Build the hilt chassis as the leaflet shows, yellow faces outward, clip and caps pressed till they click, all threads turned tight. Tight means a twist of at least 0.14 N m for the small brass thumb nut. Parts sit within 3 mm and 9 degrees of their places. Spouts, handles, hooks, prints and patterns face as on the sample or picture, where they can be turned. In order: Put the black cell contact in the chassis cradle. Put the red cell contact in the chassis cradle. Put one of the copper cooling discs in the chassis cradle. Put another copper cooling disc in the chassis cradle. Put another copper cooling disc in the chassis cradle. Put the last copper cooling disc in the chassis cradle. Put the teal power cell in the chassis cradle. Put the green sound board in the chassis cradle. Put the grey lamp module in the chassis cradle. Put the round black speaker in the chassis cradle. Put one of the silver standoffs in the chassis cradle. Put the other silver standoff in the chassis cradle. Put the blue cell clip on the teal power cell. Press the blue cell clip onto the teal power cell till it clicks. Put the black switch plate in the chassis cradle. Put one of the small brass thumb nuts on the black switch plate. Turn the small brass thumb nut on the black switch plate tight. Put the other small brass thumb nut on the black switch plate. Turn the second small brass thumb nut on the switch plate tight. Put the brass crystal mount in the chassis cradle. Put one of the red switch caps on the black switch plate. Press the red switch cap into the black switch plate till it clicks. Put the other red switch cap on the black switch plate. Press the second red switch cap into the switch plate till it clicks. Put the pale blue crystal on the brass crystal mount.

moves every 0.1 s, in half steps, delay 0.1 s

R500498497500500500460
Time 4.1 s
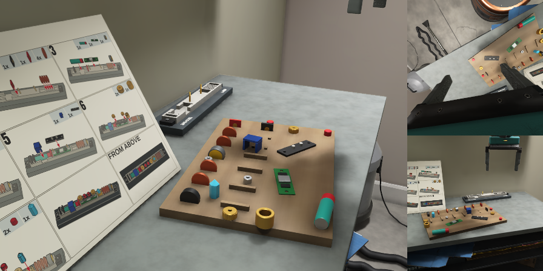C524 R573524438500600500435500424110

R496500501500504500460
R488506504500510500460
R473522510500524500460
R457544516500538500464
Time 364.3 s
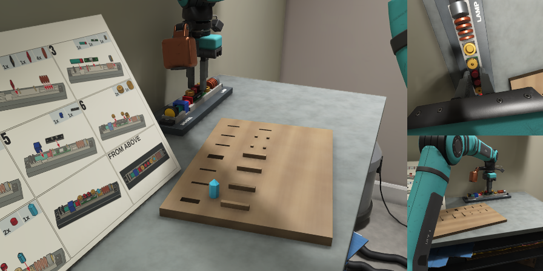C524 R499579500500600500592500461021

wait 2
R500492497
R502486499
R502480499
R502478499
R500482497
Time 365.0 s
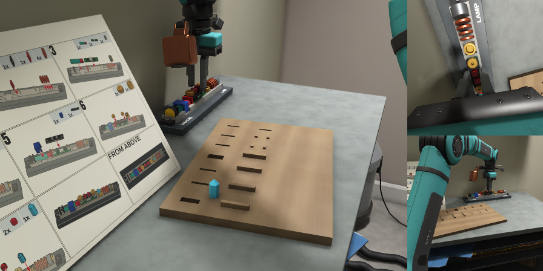C524 R499577500500600500592500461021

hold
hold
hold
R499496498500500500479
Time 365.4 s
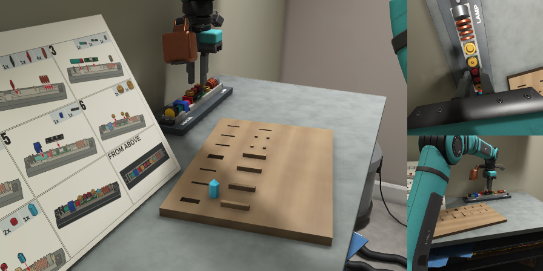C524 R499576500500600500592500461021

hold
hold
hold
R500500497
R500506497
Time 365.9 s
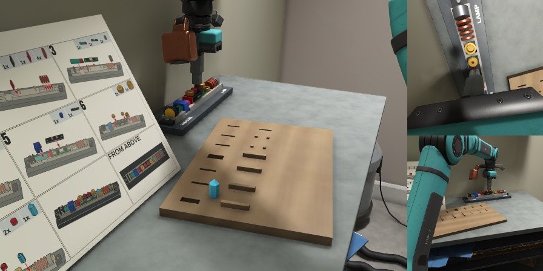C524 R499576500500600500592500461000

R500512497
R500516497
R500518497
R500524497
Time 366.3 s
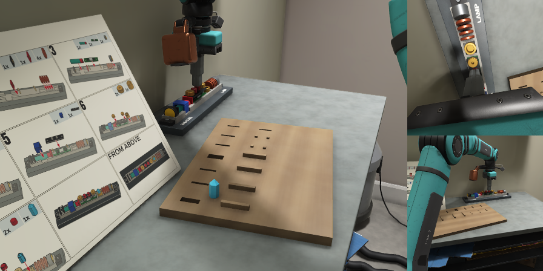C524 R499577500500600500592500461000

R502530499
R502536499
R502540499
hold
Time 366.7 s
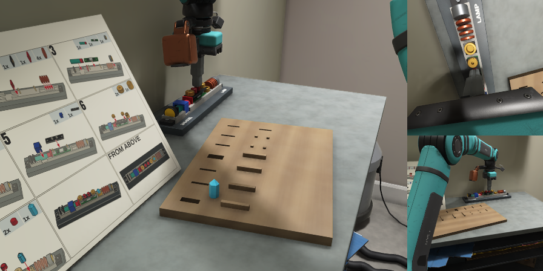C524 R499577500500600501592501461000

R500538497
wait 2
R500528497
R500516497
R500504497
R501490494
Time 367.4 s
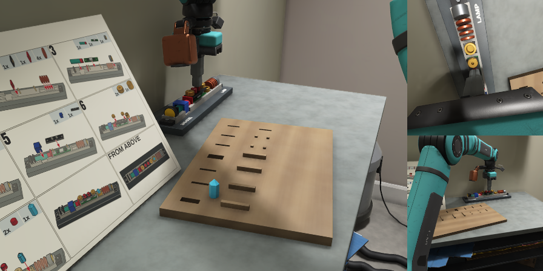C524 R499577500500600501592500461000

R502474479
R504460455500498500500
R508454412501496502500
R510460376501494502500
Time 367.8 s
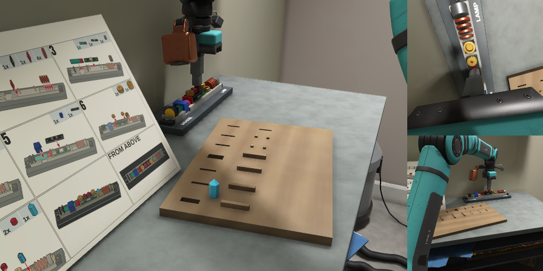C524 R499575497500600500592500461000

R511472346500492500500
R512482330500492500523
R513488322500490500500
R512494317500490500500
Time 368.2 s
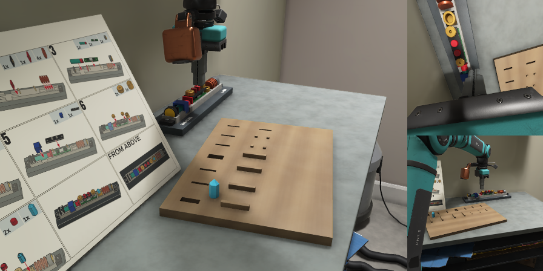C524 R500571474500600500594500465022

R514496316500488500500
R512500317499488498500
R514502316497488500500
R512504317497490500500
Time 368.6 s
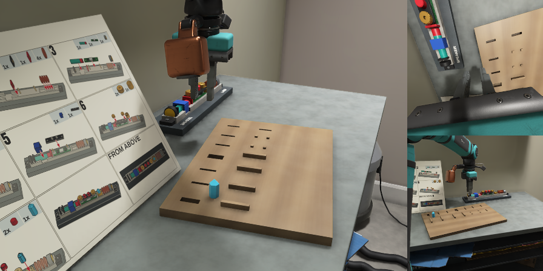C524 R502571447500600501596500471023

R514506316498490501500
R515508318500490500500
R513512319500490500500
R513516322498490501500
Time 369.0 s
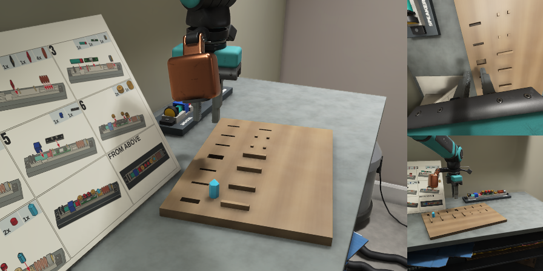C524 R504572419500600501597500476023

R512520337497492500500
R510524358497492500500
R508532400
R505536436
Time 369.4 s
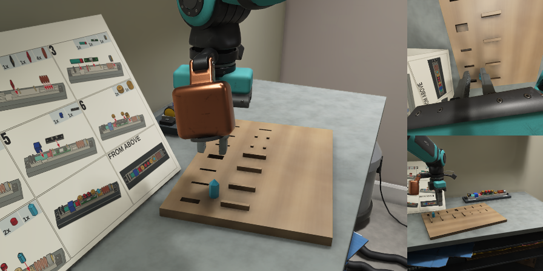C524 R505575395500600501598500480023

R503528470
hold
R501504494
hold
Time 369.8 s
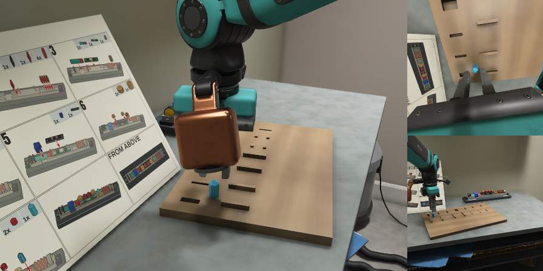C524 R506580390501600500598499481023

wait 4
R501498502
hold
hold
hold
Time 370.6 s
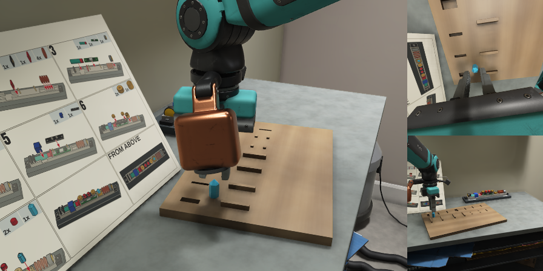C524 R506580390500600500598500481023

hold
R502508499501498502500
R502518499501496502500
R502528499
R502530499500498500500
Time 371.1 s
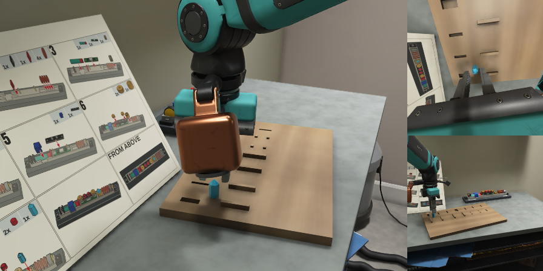C524 R506582390500600500598500483023

R502524499
hold
hold
hold
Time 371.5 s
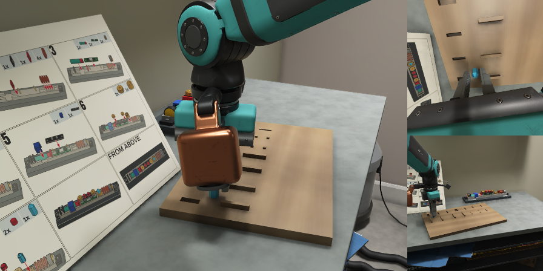C524 R506585390500600500599500483023

R502498499500500500489
hold
hold
hold
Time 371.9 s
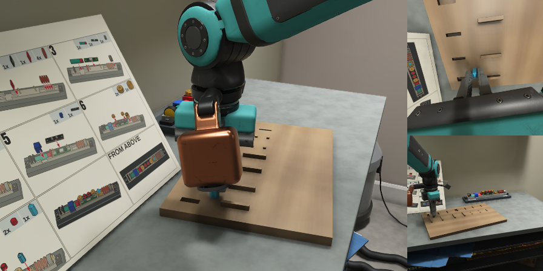C524 R506585390500600500599500483014

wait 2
R502486499
R502472499
R501450502
R501434512
R499430553500502500500
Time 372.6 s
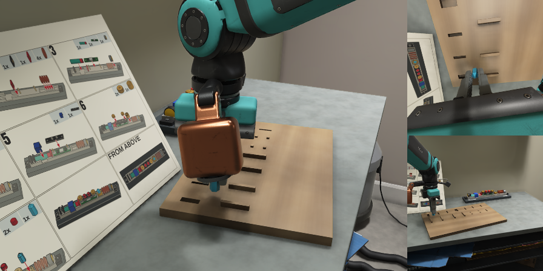C524 R506580390500600500599500483014

R498436598500506500500
R498452643500508500500
R497466668500510500500
R498474683502510499500
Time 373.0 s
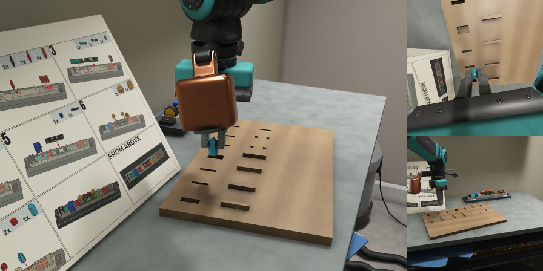C524 R505571408500600499598500480014

R498480687502510499500
R498486690502510499500
R498490690503510500500
R498492690503510500500
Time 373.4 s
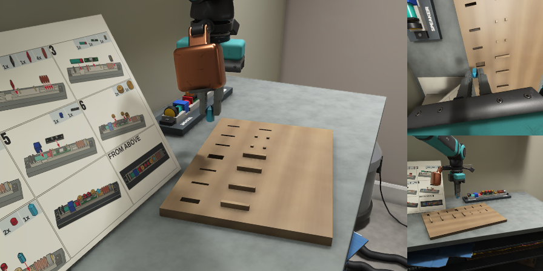C524 R505569436500600499597500474014

R498494690503512500500
R497494688502512499500
R497498688502512499500
R497500688502510499500
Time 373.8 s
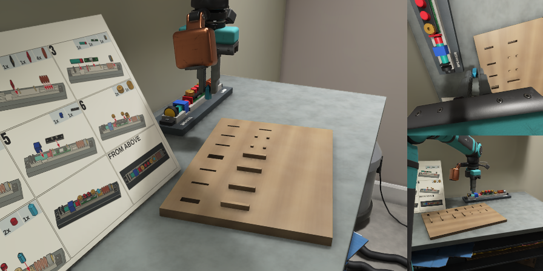C524 R505568465500600499595500469014

R497502688503510500500
R497506686503510500500
R497512681503510500500
R497518658503508500500
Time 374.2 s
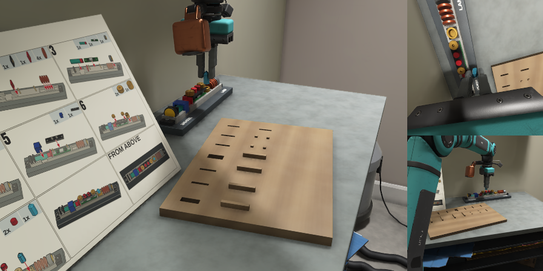C524 R504569494500600500593500464014

R499526630503506500500
R500534584
R499538546
R500532517500502500500
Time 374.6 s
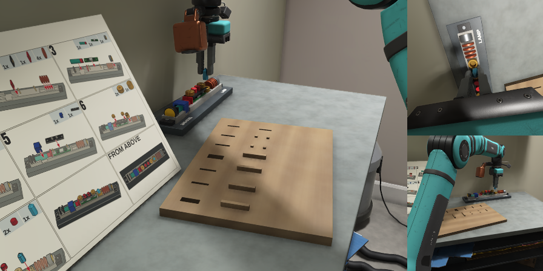C524 R504574511500600500592500461014

hold
R500506500
hold
hold
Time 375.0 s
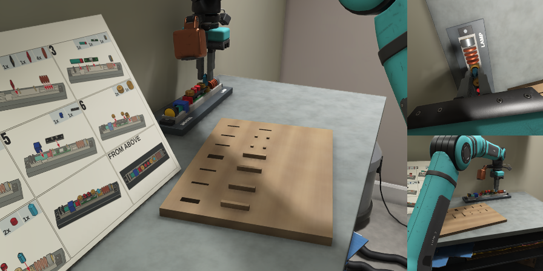C524 R504577512500600500592500461014

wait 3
R499494496
hold
hold
R499498496
R500502497
R500506497
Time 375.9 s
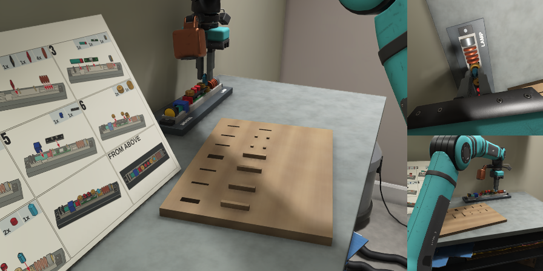C524 R504577511500600500592500461014

R500506497
R500502497
R500496497
hold
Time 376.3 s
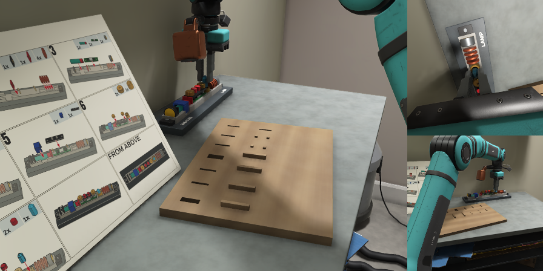C524 R504578511500600500592500461014

R500498497
R500504497
R500508497
hold
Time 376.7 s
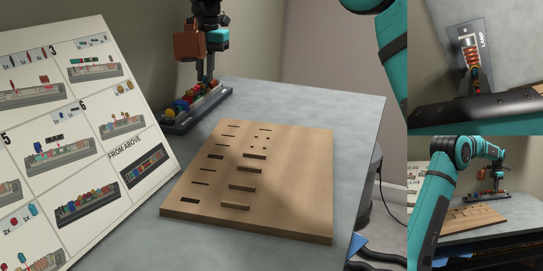C524 R504578511500600500592500461014

R500502497
hold
hold
R500506497
R500512497
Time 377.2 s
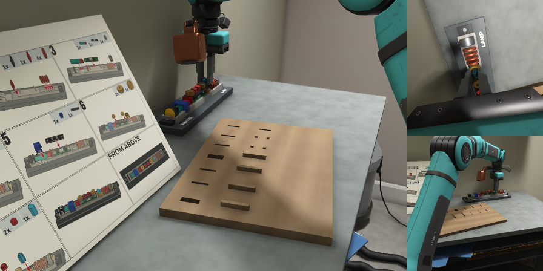C524 R504579511500600500592500461014

R499514498
hold
hold
hold
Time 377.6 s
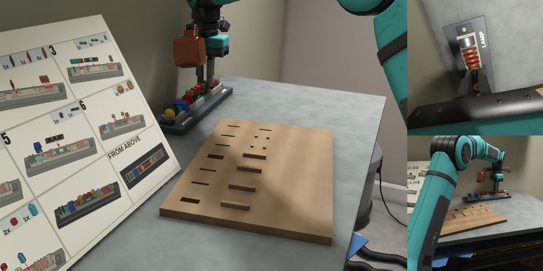C524 R504581511500600500592500461014

hold
R500496497500500500506
hold
hold
hold
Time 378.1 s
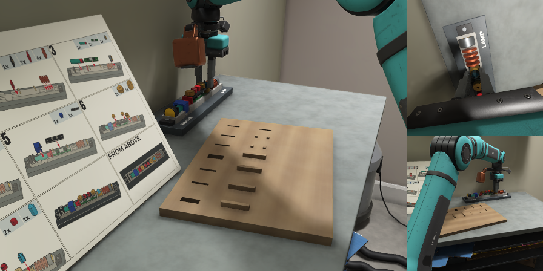C524 R504581511500600500592500461020

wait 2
R502484499
R502470499503500500540
R502448499
R500428497
R499404496500500500500
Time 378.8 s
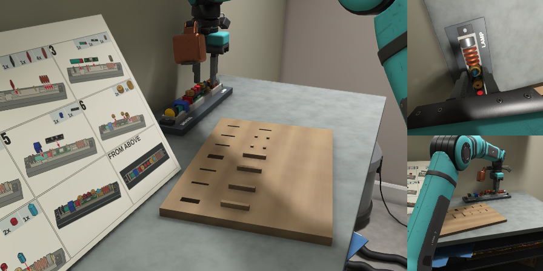C524 R504577511500600501592500461055

R499390496
R500398497
R500418497
R500450497
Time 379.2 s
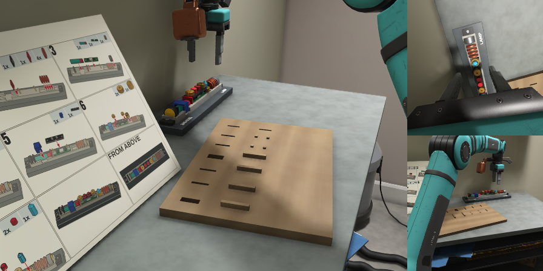C524 R504562511500600500592500461060

R500472497
hold
hold
hold
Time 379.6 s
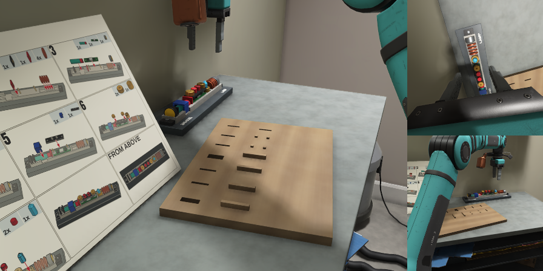C524 R504558511500600500592500461060

hold
hold
hold
hold
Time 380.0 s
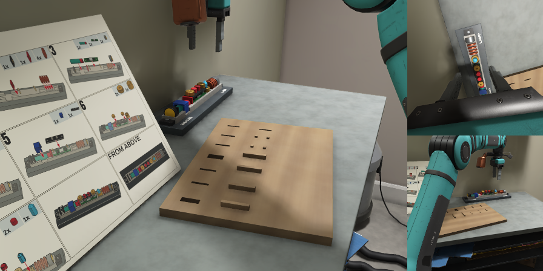C524 R504558511500600500592500461060

hold
hold
hold
hold
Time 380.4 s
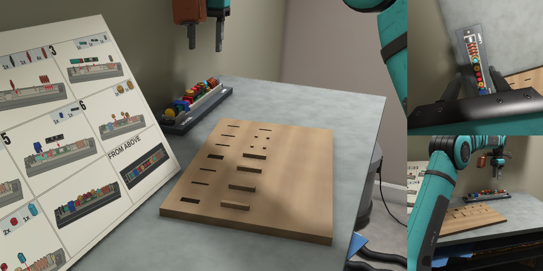C524 R504558511500600500592500461060

done
